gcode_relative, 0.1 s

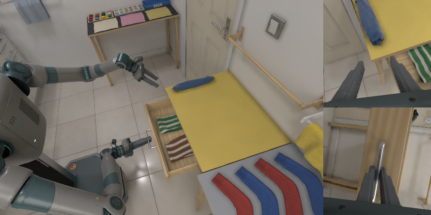R 581 -18 684, 96 20 -21, 20 3 98, 12. L 733 282 848, 65 -14 -75, -21 -98 0, 60. Base. Camera 582 -583 1641, 12 63 -77, 95 -29 -9

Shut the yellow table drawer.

T1 G91 G1 X13.4 Y-0.2 Z0.0 A0.0 B0.0 C0.0 S8.6
